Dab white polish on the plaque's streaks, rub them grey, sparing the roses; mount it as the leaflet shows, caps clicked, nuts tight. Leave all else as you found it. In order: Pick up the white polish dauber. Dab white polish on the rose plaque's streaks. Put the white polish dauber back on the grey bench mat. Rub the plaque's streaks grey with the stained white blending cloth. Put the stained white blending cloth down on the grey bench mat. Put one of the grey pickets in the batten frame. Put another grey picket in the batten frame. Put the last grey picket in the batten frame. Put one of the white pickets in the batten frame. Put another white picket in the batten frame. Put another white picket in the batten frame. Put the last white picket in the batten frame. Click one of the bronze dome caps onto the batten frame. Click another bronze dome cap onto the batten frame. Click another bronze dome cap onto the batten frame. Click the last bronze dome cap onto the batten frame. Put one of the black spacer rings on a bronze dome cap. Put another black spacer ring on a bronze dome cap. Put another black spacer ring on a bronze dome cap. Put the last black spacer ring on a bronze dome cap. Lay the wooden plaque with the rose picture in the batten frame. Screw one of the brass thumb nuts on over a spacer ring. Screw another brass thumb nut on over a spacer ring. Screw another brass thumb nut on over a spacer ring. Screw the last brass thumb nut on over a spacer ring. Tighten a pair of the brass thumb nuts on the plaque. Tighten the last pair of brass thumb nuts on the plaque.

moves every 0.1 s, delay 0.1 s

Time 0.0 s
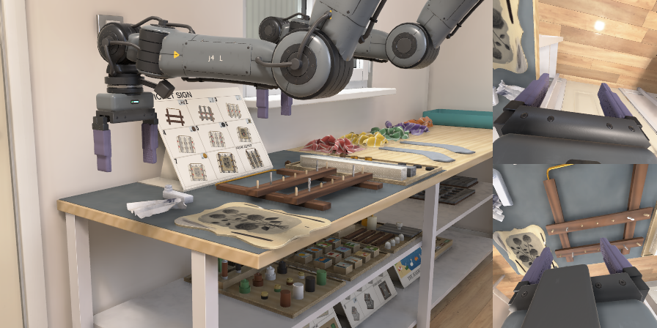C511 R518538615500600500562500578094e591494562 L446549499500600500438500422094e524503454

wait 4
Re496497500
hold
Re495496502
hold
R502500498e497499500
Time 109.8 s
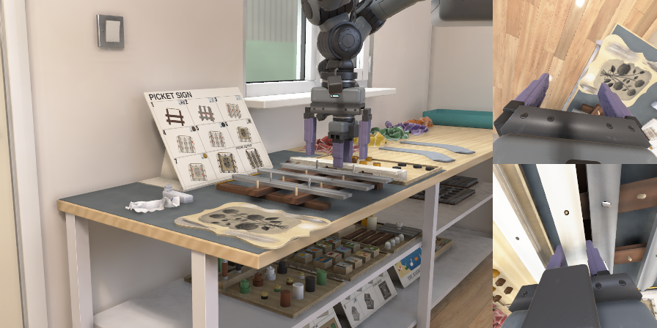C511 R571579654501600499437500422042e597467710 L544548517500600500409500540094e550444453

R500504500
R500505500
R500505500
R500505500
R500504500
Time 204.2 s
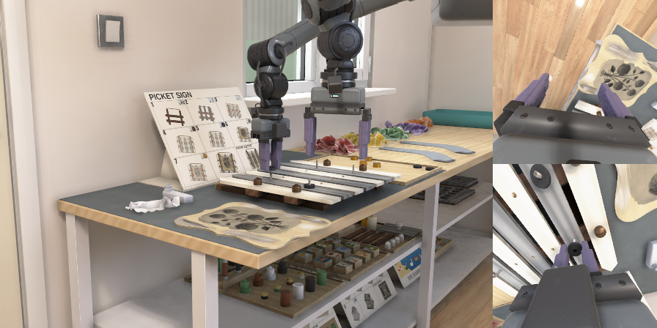C511 R515572608500600500420500440027e558471659 L544548517500600500409500540094e550444453

R501504500
R500505500
R500505499
R501505500
R500506500
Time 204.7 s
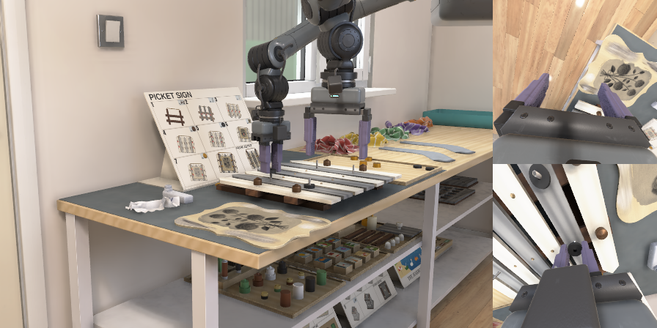C511 R516574608500600500420500440027e558472658 L544548517500600500409500540094e550444453

R500505500
R500505500
R500505500
R500505500
R500505500
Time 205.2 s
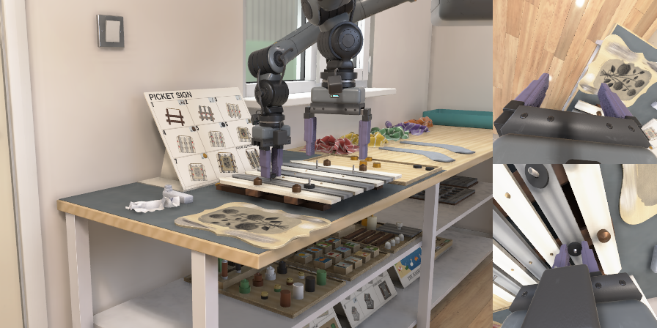C511 R516577608500600500420500440027e558474657 L544548517500600500409500540094e550444453

R500506500
R500506500
R500505500
R500504500
R500500500
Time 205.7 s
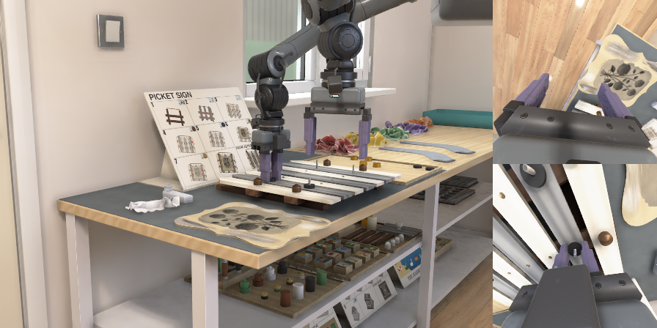C511 R516580608500600500420500440027e558475656 L544548517500600500409500540094e550444453

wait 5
R500500500500500500510
R500500500500500500509
hold
hold
hold
hold
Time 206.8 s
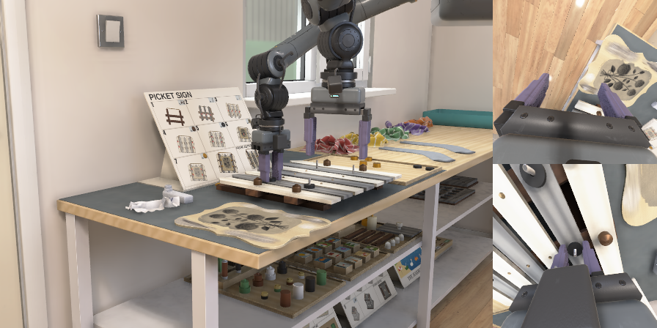C511 R516580608500600500420500440036e558475656 L544548517500600500409500540094e550444453

hold
hold
R500493500
R501485500
R503480502
R507481505500500500504
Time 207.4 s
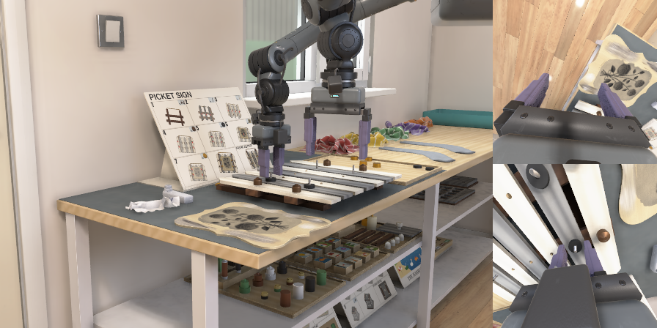C511 R516575608500600500420500440036e558474657 L544548517500600500409500540094e550444453

R518485512
R531490519
R542493527500499500500
R549494531500498500500
R553495533500497499500
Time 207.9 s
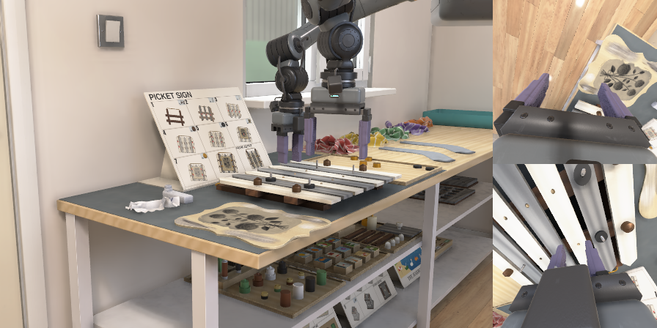C511 R532568618499600500421499439040e563471674 L544548517500600500409500540094e550444453

R555497533500496499500
R555498534500496499500e533494541
R554499534500497500500e536492539
R553499533500497500500
R555500533500496499500
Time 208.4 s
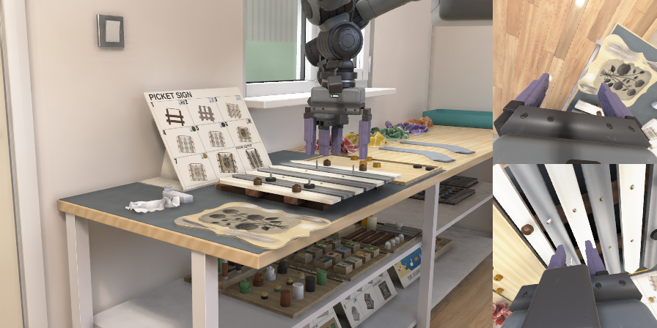C511 R561567636499600500425499434040e581468698 L544548517500600500409500540094e550444453

R554500533500496499500
R554500534500497500500
R555501534500497500500
R555502534500496500500
R554502533500496500500
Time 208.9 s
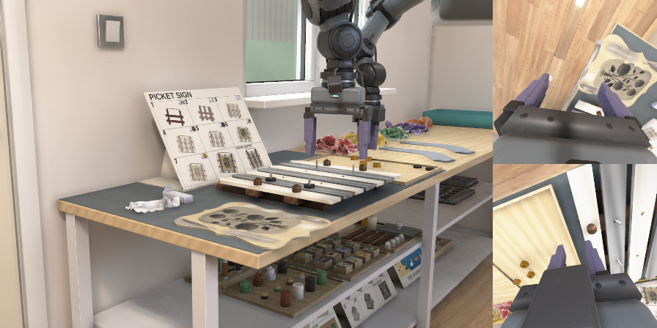C511 R592567655500600500430500429040e612463716 L544548517500600500409500540094e550444453

R554503534500497500500
R554504534500497500500
R555504534500496500500
R554505533500496500500
R553506533500496500500
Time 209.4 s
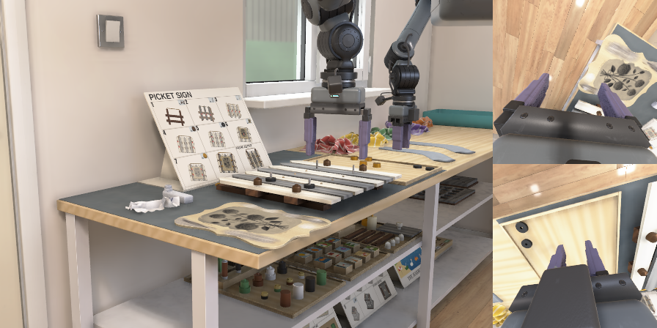C511 R622569674500600500434500425040e652448720 L544548517500600500409500540094e550444453

R551508532500497500500
R546510530500498500500
R536513523e504490498
R525515516500499501500e492500503
R512516508e487507506
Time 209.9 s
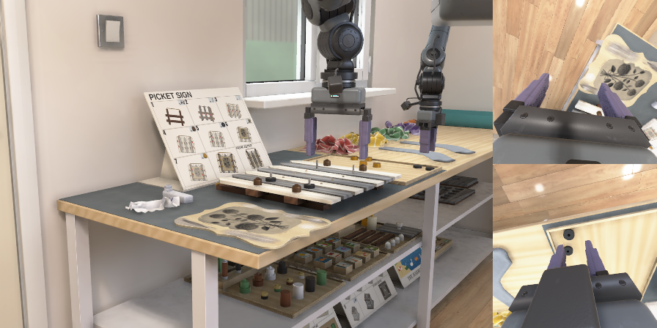C511 R646575689500600500437500422040e666435716 L544548517500600500409500540094e550444453

R503515502e485512506
R500510499e491509504
hold
hold
hold
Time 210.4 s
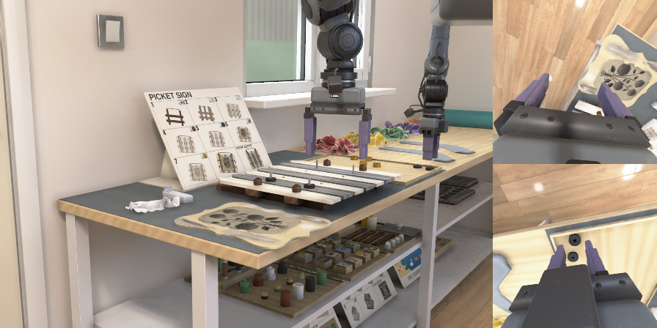C511 R648580690499600500438500422040e661439718 L544548517500600500409500540094e550444453

R499508501
R498516501500500499500
R498519500
R499518500
R501512500
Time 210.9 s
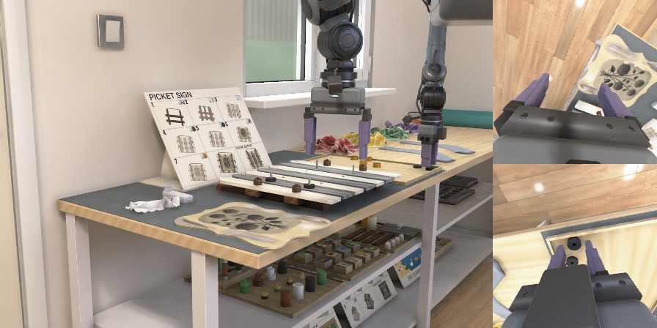C511 R647586691500600500438500422040e657445719 L544548517500600500409500540094e550444453

hold
R500501500
R500500500500500500475
R500500500
hold
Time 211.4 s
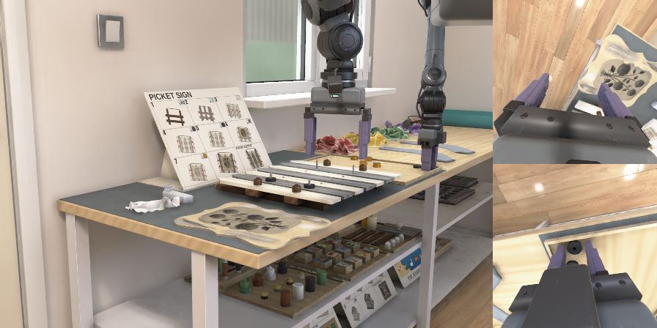C511 R647589690500600500438500422040e655448719 L544548517500600500409500540094e550444453

hold
hold
hold
hold
hold
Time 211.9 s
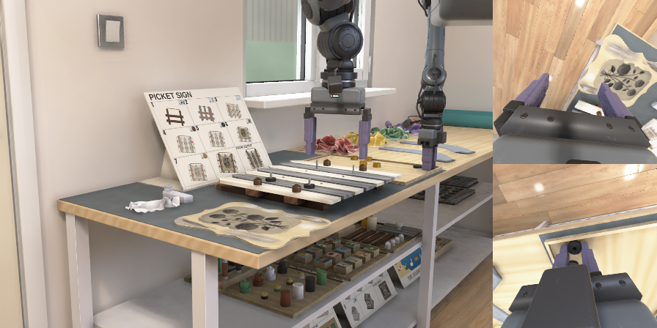C511 R647589691500600500438500422026e655448719 L544548517500600500409500540094e550444453

R500493500
R499484499
R495474497
R488466492
R475466481
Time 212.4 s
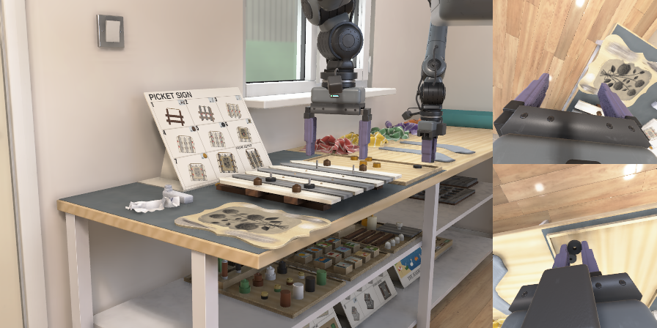C511 R646580690500600500438500422026e659442718 L544548517500600500409500540094e550444453

R463470471
R455476465
R452482463
R450487462
R450491462
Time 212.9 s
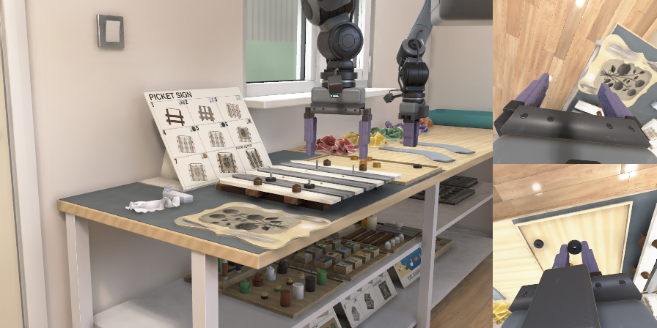C511 R624566672500600500438500422026e658441719 L544548517500600500409500540094e550444453

R450494462
R450496462
R449498462
R450501462
R452503462e427527474
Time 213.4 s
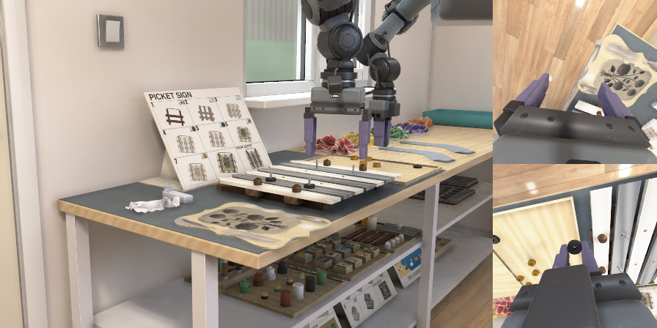C511 R596563651500600500438500422026e625466718 L544548517500600500409500540094e550444453

R456505464e428511471
R463507471e441500474
R471509479e462502479
R481511486e480506485
R489512491
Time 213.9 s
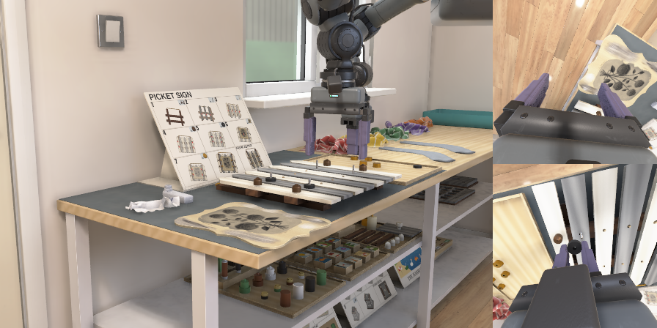C511 R576567635501600500438501422026e592473704 L544548517500600500409500540094e550444453

R495511495
R499509499
R500506500
R500504500
R500502500
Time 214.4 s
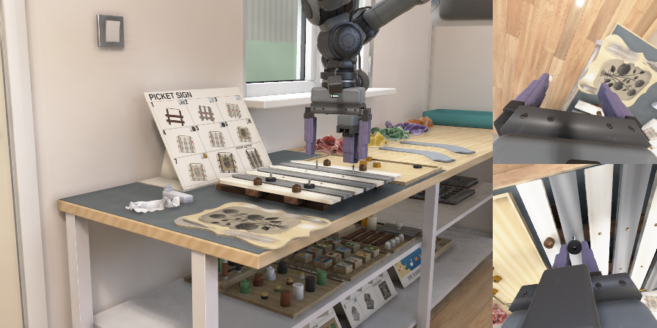C511 R574572634500600500438500422026e589476701 L544548517500600500409500540094e550444453

R500502500
hold
R500500500
hold
hold
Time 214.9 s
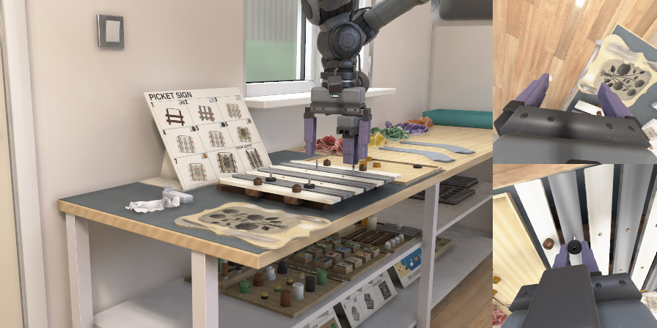C511 R574573633500600500438500422026e590477700 L544548517500600500409500540094e550444453

hold
R501500499
R502500499
R502500499
R501501500
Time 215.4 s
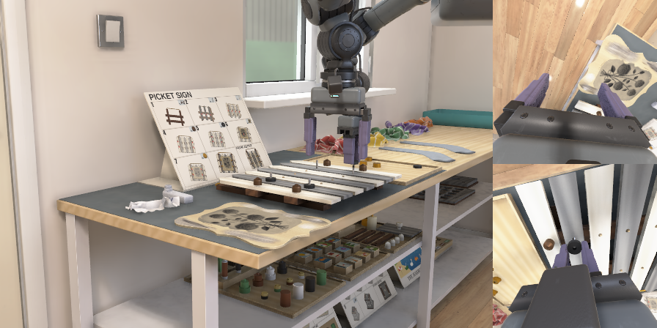C511 R574572633500600500438500422026e590477700 L544548517500600500409500540094e550444453

R500503500
R500504500
R500505499
R500505500
R500505500
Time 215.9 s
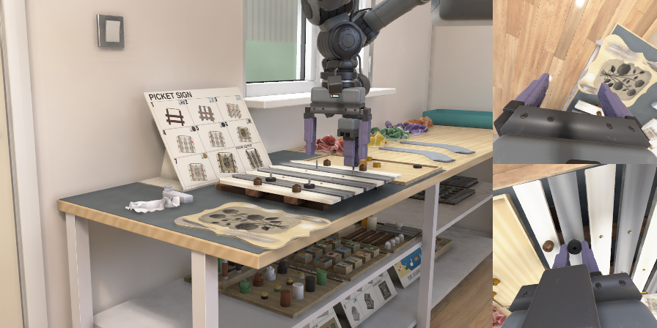C511 R574574633500600500438500422026e590478700 L544548517500600500409500540094e550444453

R500505500
R500505500
R500504500
R500504500
R500505500
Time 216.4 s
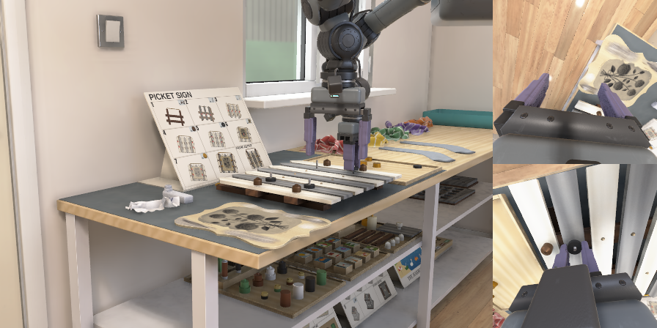C511 R574577633500600500438500422026e590479700 L544548517500600500409500540094e550444453

R500505500
R500505500
R500505500
R500504500
R500503500
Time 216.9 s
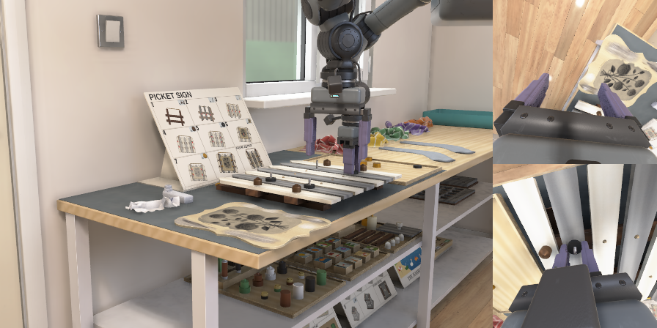C511 R574580633500600500438500422026e591480699 L544548517500600500409500540094e550444453

hold
R500500500
hold
hold
hold
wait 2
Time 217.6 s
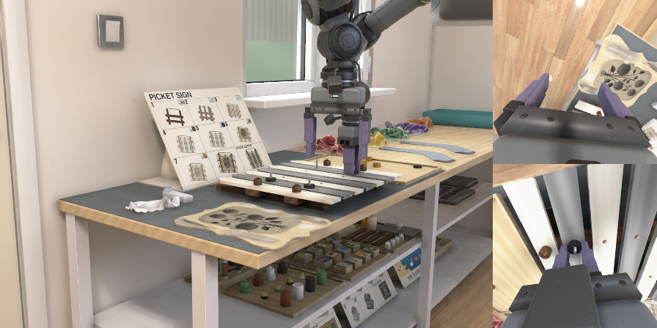C511 R574580633500600500438500422026e591480699 L544548517500600500409500540094e550444453

R500500500500500500510
R500500500500500500509
hold
hold
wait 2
R500493500
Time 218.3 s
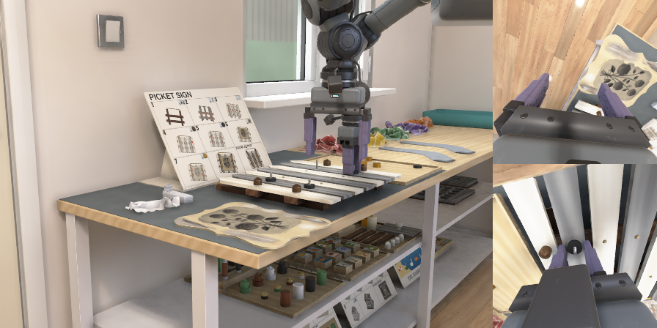C511 R574580633500600500438500422035e591480699 L544548517500600500409500540094e550444453

R500486500
R502481502
R506480505500501500504
R514483514500504500500
R524488524500507500500
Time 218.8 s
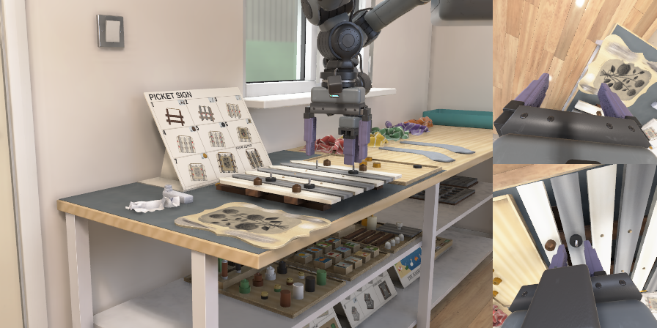C511 R575572634500600500437500422035e591477702 L544548517500600500409500540094e550444453

R534491534500514500500
R540493539500520500500
R543496541500523500500
R544498542500525500500
R544499543500525500500
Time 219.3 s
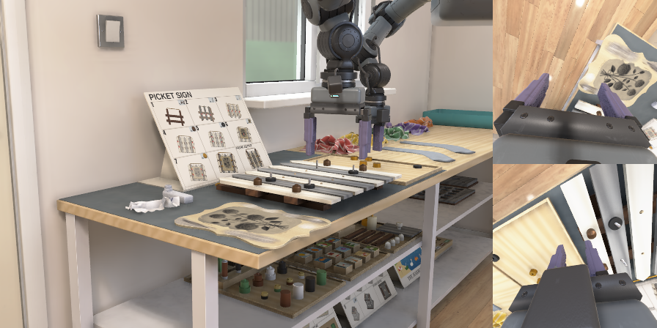C511 R594567652500600500417500444039e618467717 L544548517500600500409500540094e550444453

R544500543500524500500
R543501543500525500500
R543503543500525500500
R543505543500524500500
R543506542500524500500e539468489
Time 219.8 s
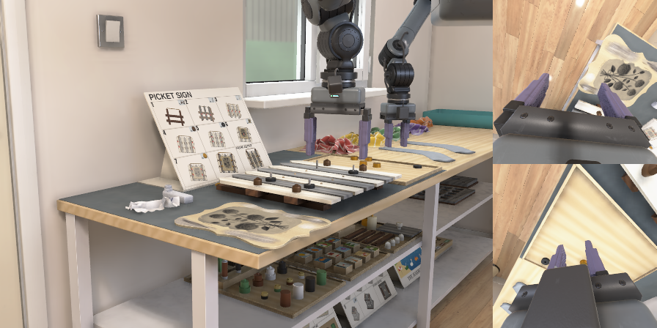C511 R618567676500600500401500489039e654446720 L544548517500600500409500540094e550444453

R542508541500522500500e530476489
R538512537500519501500
R530516529500513501500
R520518520500506500500
R509518509
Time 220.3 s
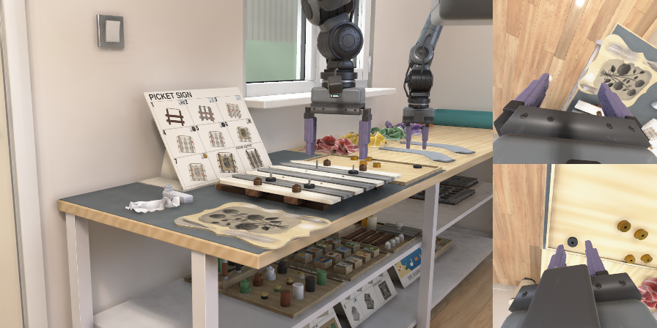C511 R639573697500600500403500526039e666435716 L544548517500600500409500540094e550444453

R502516502
R500510500500500500500
R500503500
hold
hold
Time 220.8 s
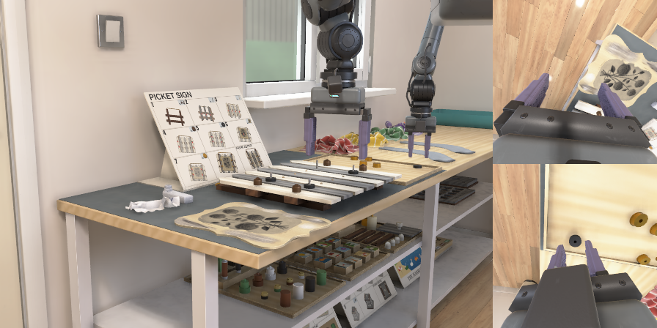C511 R641580700500600500404500527039e662439717 L544548517500600500409500540094e550444453

R500504500
R500509500
R499513500
R500515501
R500514501
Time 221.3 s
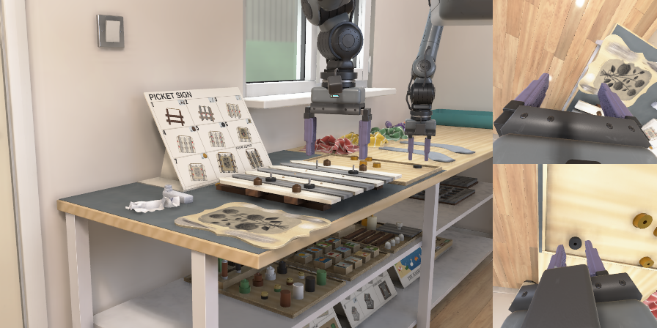C511 R641583700500600500404500527039e660442718 L544548517500600500409500540094e550444453

R500511500
R500506500
R500503500
hold
hold
